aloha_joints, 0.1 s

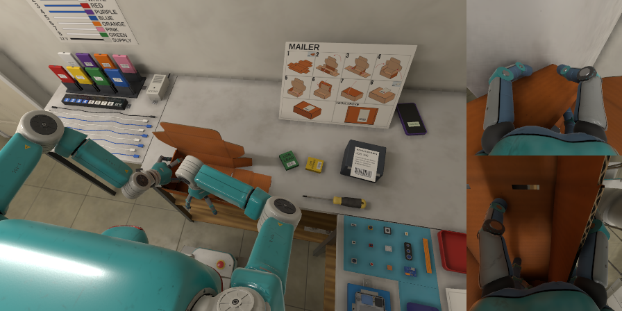R joints 46 17 -63 93 49 -95 -59, 362 -43 773, -2 1 -100, -67 74 2, 126, tips 0 -74 122, 73 0 123, 0 73 123, -73 0 123. L joints 83 28 -122 108 11 -62 5, 455 98 790, 69 -17 -71, 58 72 38, 56, tips 0 34 123, 33 0 122, 0 -35 124, -35 0 123. Torso joints 469. Base. Camera 93 -316 1653, 44 20 -87, 20 -97 -13
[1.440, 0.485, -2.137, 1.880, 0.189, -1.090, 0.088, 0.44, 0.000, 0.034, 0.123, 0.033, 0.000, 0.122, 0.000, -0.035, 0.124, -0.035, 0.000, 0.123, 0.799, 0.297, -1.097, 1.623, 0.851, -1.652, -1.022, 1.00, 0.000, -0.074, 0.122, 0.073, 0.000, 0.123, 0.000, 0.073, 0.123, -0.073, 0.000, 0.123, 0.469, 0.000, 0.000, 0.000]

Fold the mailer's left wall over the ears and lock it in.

[1.402, 0.437, -2.136, 1.844, 0.171, -1.168, 0.109, 0.43, 0.000, 0.035, 0.123, 0.039, 0.000, 0.124, 0.000, -0.034, 0.123, -0.035, 0.000, 0.123, 0.797, 0.286, -1.093, 1.554, 0.889, -1.637, -1.069, 0.94, 0.000, -0.068, 0.125, 0.073, 0.000, 0.122, 0.000, 0.073, 0.123, -0.072, 0.000, 0.123, 0.468, 0.000, 0.000, 0.000]
